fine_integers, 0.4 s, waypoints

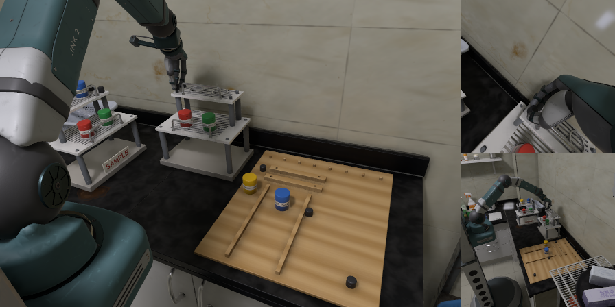R 753 117 254, -1 14 -99, 100 -5 -2, 12, tips 16 32 124, 24 59 125, 6 58 125. Base. Camera -147 -313 601, 81 24 -53, 25 -97 -6
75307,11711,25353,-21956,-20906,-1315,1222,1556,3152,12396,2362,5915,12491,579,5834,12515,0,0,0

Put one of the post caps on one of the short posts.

75274,11629,24527,-22059,-20769,-1429,2,1638,4215,12119,2253,5345,12360,574,5407,12354,-18,0,-6
